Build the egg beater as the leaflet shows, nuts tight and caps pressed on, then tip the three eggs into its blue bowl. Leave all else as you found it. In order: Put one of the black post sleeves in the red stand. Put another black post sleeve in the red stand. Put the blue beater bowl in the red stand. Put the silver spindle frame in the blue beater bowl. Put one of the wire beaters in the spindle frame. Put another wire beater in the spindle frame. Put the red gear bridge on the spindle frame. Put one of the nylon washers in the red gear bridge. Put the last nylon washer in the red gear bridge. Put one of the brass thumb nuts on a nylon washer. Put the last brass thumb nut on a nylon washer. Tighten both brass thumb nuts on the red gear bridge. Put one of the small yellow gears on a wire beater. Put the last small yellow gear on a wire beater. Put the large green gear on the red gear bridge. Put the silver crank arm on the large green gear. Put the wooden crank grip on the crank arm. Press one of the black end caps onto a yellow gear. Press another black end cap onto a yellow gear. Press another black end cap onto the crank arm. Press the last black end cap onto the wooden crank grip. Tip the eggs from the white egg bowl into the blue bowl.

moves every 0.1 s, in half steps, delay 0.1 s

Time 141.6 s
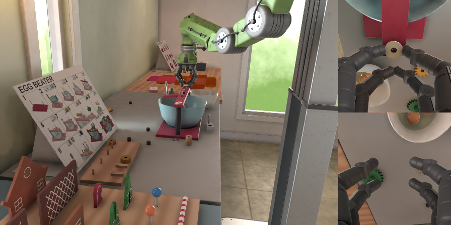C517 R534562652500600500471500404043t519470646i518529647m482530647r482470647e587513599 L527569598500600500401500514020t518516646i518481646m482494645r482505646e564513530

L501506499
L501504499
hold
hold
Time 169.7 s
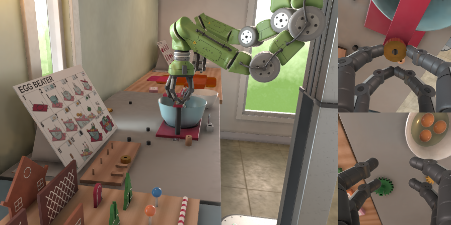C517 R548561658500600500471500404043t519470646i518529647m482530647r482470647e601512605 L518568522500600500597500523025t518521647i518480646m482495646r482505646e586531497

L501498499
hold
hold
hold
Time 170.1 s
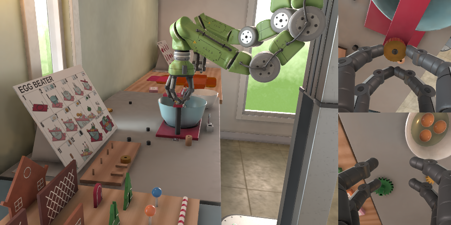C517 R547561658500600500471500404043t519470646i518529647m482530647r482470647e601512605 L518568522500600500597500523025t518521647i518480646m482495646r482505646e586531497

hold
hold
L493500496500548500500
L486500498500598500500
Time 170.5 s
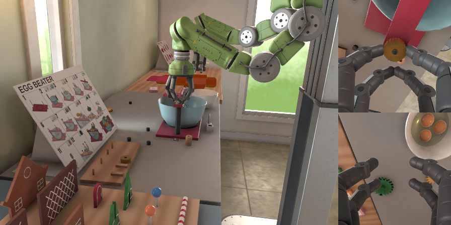C517 R547561658500600500471500404043t519470646i518529647m482530647r482470647e601512605 L518568522500600500597500523025t518521647i518479646m482495646r482505646e587531497

L483500501500622500500
L482500505500624500500
L485500508500622500500
L489500512500622500500
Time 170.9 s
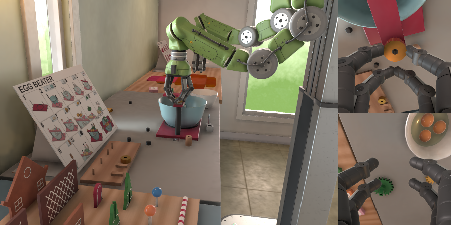C517 R547561658500600500471500404043t519470646i518529647m482530647r482470647e601512605 L515568522500600500585500448025t518521647i518480646m482495646r482505646e584528498

L492500515500624500500
L494500516501624501500
L498500517501624501500
L504500517500624500500
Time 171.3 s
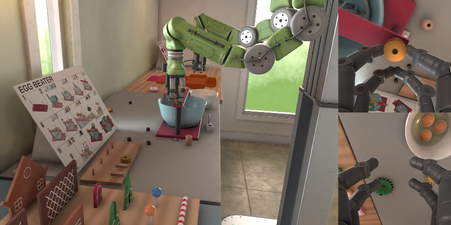C517 R547561658500600500471500404043t519470646i518529647m482530647r482470647e601512605 L512568525500600500514500401025t519521647i518479646m482495646r482505646e582524499

L508500515500624500500
L511500515500622500500
L515500511501622501500
L517500508503624500500
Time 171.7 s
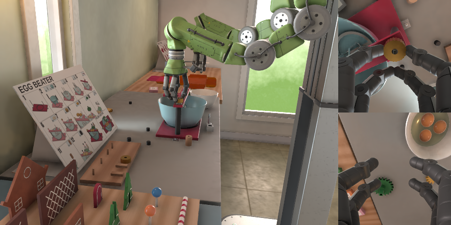C517 R547561658500600500471500404043t519470646i518529647m482530647r482470647e601512605 L514568529500600499432500427025t519520647i518479646m482495646r482505646e583521500

L519500503501624499500
L518500500500624500500
L520500496501624501500
L519500490501624501500
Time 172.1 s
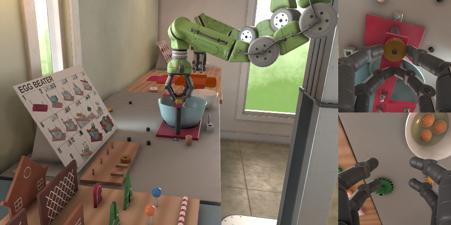C517 R547561658500600500471500404043t519470646i518529647m482530647r482470647e601512605 L517568531501600500400501506025t518520646i518479646m482495646r482505646e586518499

L516500488500624500500
L515500484500624500500
L512500481500622500500
L507500480501622499500
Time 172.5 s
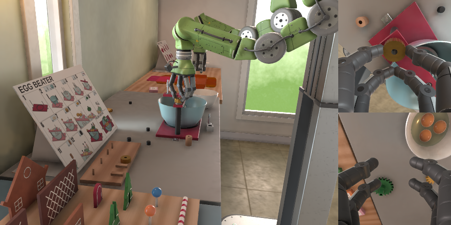C517 R547561658500600500471500404043t519470646i518529647m482530647r482470647e601512605 L521568529500600500442500582025t518520646i518479646m482495646r482505646e590515497

L503500479500624500500
L500500479500616500500
L499500486500574500500
L498500493500530500500
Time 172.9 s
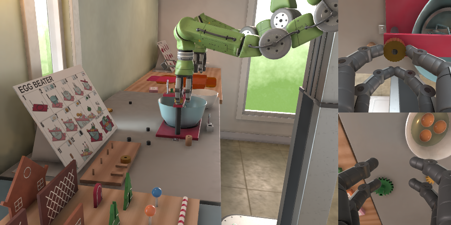C517 R547561658500600500471500404043t519470646i518529647m482530647r482470647e601512605 L521568525500600500524500597025t518520647i518479646m482495646r482505646e592511496

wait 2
Lt500487495i500519493m500517491r500483491
L501498499t500495498i500507498m500506497r500494497
Lt500501500i500499500m500499500r500501500
L501496499t500501500m500499500r500501500
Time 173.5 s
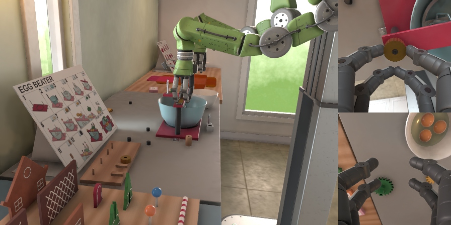C517 R547561658500600500471500404043t519470646i518529647m482530647r482470647e601512605 L521568524500600500537500593027t518521647i518479646m482494646r482506646e592511496

L501480499t500501500i500498500m500499500r500501500e497502500
L500466494500496500500t500501500i500498500m500498500r500502500e494498500
L488468481500486500500t500505500i500494500m500493500r500507500e487496502
L471478463500472500500t500509500i500490500m500483500r500517500e477496501
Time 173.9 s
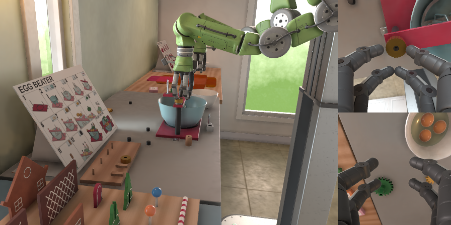C517 R547561658500600500471500404043t519470646i518529647m482530647r482470647e601513605 L521564524500600500535500594032t518524647i518476646m482492646r482508646e592511496

L447490439500446500500t500506499i500493500m500482500r500518500
L430500422500424500500t500501499i500497500
L424516414500408500500t500498500i500502500r500507500
L429530415500400500500i500503500
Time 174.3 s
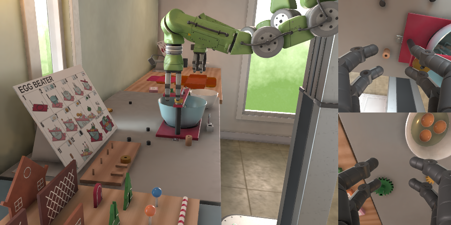C517 R547561658500600500471500404043t519470646i518529647m482530647r482470647e601513605 L509562511501600500494500600045t518530646i518469646m482474646r482526646e585511496

L436540419499398501500
L441546425499396501500t500499500
L444552428499396501500
L444554428497396503500m500499500
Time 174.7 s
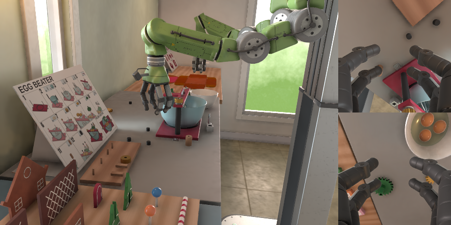C517 R547561658500600500471500404043t519470646i518529647m482530647r482470647e601513605 L495571495501600501428500569041t518528647i518471646m482473646r482527646e573515493

L443556425497396503500
L442558424499398501500
L440562423499404501500
L442560424499414501500
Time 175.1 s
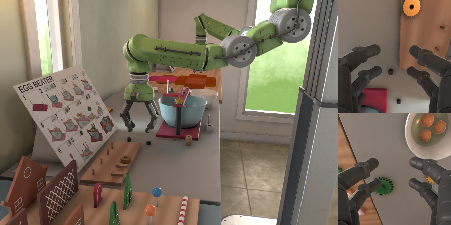C517 R547561658500600500471500404043t519470646i518529647m482530647r482470647e601513605 L483583479501600501400501503041t518528647i518472646m482472646r482528646e561518488

L454548437497434503500
L468532455497458503500
L485516478500478503500
L497504495500492503500
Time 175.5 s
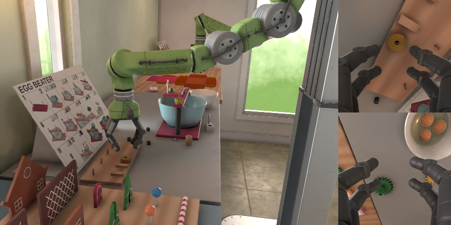C517 R547561658500600500471500404043t519470646i518529647m482530647r482470647e601513605 L473592467501600500407501463041t518528647i518472646m482472646r482528646e548515482

hold
hold
hold
hold
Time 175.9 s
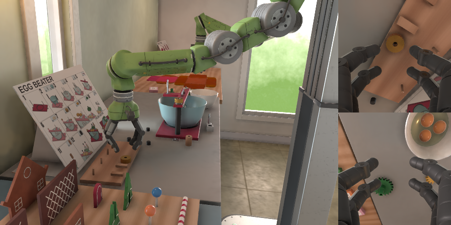C517 R548561658500600500471500404043t519470646i518529647m482530647r482470647e601513605 L473592467500600500408500461041t518528647i518472646m482472646r482528646e548515481

L501500501
L500500503
hold
hold
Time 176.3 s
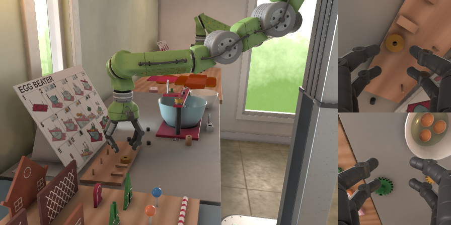C517 R547561658500600500471500404043t519470646i518529647m482530647r482470647e601513605 L473593468500600500408500461041t518528647i518472646m482472646r482528646e548515481

hold
L503508500
L503520500
L503528500
L501528501
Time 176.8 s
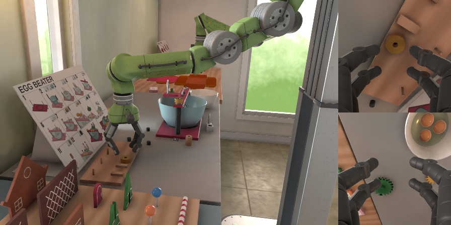C517 R547561658500600500471500404043t519470646i518529647m482530647r482470647e601513605 L473595468500600500408500461041t518528647i518472646m482472646r482528646e547515481

L501524501e487490499
L503518500
L503512500
L503506500
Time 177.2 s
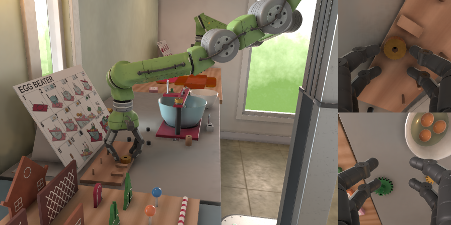C517 R547561658500600500471500404043t519470646i518529647m482530647r482470647e601512605 L473601468501600500408501461041t518528647i518472646m482472646r482528646e545513481

L501500499
hold
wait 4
L504496501
hold
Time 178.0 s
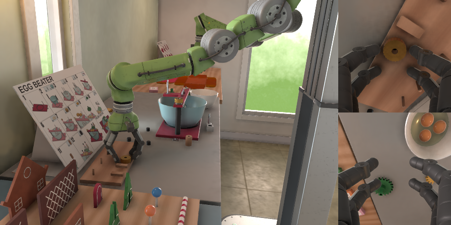C517 R547561658500600500471500404043t519470646i518529647m482530647r482470647e601512605 L473601468500600500408500461041t518528647i518472646m482472646r482528646e545513481

hold
hold
Lt500497500i500502500m500502500r500498500
Lt500495500i500504500m500504500r500496500
Lt500495500i500504500r500496500
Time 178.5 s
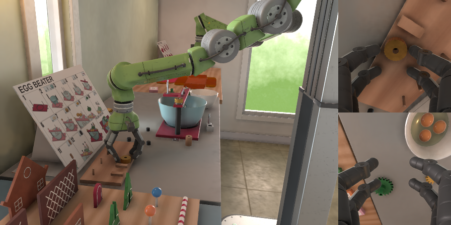C517 R547561658500600500471500404043t519470646i518529647m482530647r482470647e601512605 L473601468500600500408500461038t518526647i518472646m482473646r482527646e545514481

Lt500495500i500504500m500504500r500496500
Lt500495500i500504500m500504500r500496500
Lt500495500i500504500m500504500r500496500
Lt500500499i500499500m500504500r500496500
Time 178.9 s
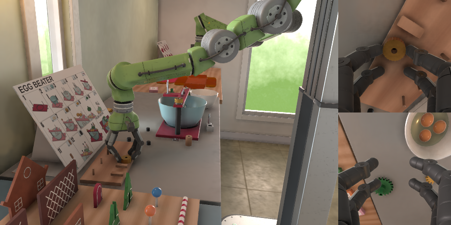C517 R547561658500600500471500404043t519470646i518529647m482530647r482470647e601512605 L473601468500600500408500461029t518521647i518476646m482478646r482522646e545514481

Lt500501499m500504500r500496500
Lt500501500m500504501r500496501
Lm500504500r500496500
Lm500505500r500495500
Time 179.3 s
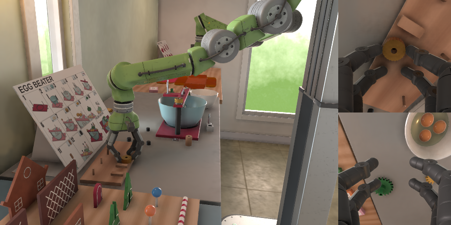C517 R547561658500600500471500404043t519470646i518529647m482530647r482470647e601512605 L473601468500600500408500461031t518522647i518475646m482482647r482517647e545514481

Lm500505500r500495500
Lm500505500r500495500
Lm500505500r500495500
Lm500505500r500495500
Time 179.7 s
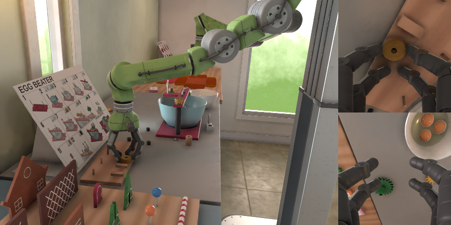C517 R547561658500600500471500404043t519470646i518529647m482530647r482470647e601512605 L473601468500600500408500461031t518522647i518475646m482488647r482512647e545514481

Lm500505500r500495500
Lm500505500r500495500
Lt500498499i500501500m500501499r500498499
Lt500491497i500511497m500510495r500490495
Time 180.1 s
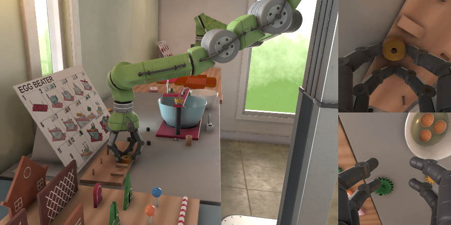C517 R547561658500600500471500404043t519470646i518529647m482530647r482470647e601512605 L473601468500600500408500461031t518522647i518475646m482493647r482507647e545514481

Lt500497500i500502500m500503500r500497500
Lt500498499i500504499m500504498r500496498
Lt500492497i500513496m500513494r500487494
Lt500485494i500523492m500522488r500478487
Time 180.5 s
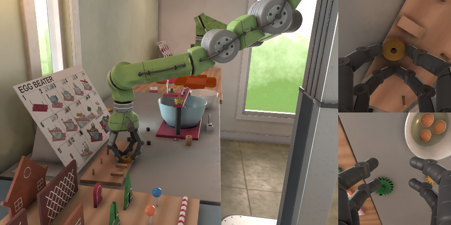C517 R547561658500600500471500404043t519470646i518529647m482530647r482470647e601512605 L473601468500600500408500461029t518520646i518476646m482493646r482506647e545514481

Lt500483494i500524491m500523487r500477487
L501496499m500523487r500477487
L503480500t500483493i500523491
L503464503r500477487
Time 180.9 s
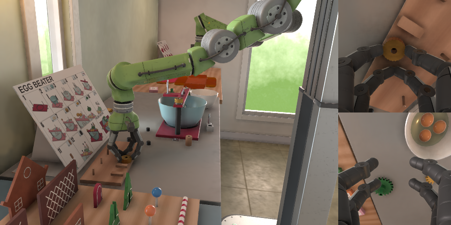C517 R547561658500600500471500404043t519470646i518529647m482530647r482470647e601512605 L473601468500600500408500461026t518519646i518478646m482495646r482505646e545514481

L502458515
L500460533
L499452561500492500500
L499444582499480499500
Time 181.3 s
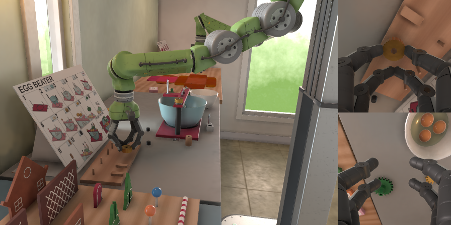C517 R547561658500600500471500404043t519470646i518529647m482530647r482470647e601512604 L473592472500600500408500461026t518519646i518478646m482495646r482505646e548514483

L498440598500464500500
L500440605500452500500
L505442609501442499500
L509446610501434499500
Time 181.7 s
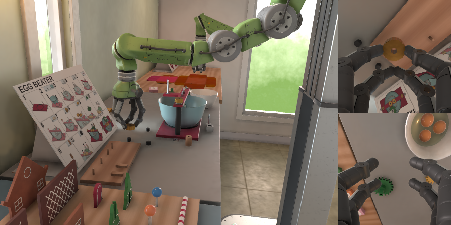C517 R547561658500600500471500404043t519470646i518529647m482530647r482470647e601512605 L473580493500600500422499437026t518519646i518478646m482495646r482505646e550514491

L509452610501428499500
L511456611500426500500
L513460614500422500500
L518464615501420499500
